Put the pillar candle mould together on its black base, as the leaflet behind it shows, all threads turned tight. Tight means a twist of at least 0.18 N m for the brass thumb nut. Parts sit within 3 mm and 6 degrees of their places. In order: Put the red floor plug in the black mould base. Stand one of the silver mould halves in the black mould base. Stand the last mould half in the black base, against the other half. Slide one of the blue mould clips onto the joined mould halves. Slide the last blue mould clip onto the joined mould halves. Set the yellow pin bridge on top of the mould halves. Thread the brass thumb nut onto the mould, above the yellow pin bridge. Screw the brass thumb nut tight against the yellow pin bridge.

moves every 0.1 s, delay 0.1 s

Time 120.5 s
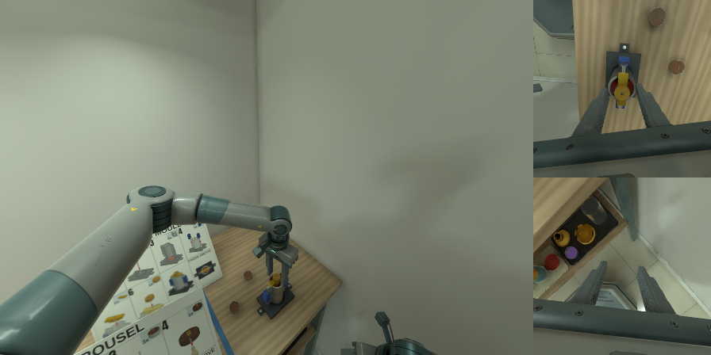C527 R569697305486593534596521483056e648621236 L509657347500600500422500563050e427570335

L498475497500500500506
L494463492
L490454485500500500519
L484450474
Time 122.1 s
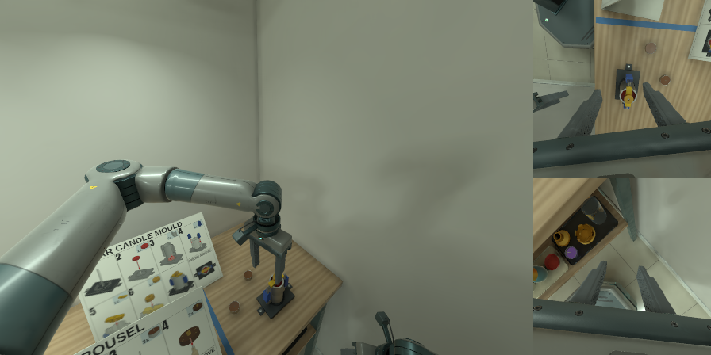C527 R569697306486593534596521483056e648621236 L500629332500600500422500563075e416552333

hold
hold
hold
hold
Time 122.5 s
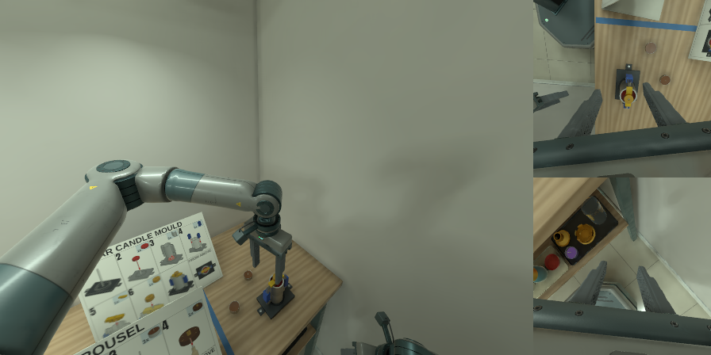C527 R569697306486593534596521483056e648621236 L500629332500600500422500563075e416552333

done
